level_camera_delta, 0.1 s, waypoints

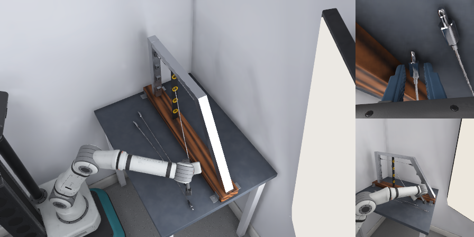R 50 1299 784, 15 80 58, -97 24 -7, 25. Base. Camera 1322, 0 77 64, 100 1 0

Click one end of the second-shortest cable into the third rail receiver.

R500500500500500500475 B500500500
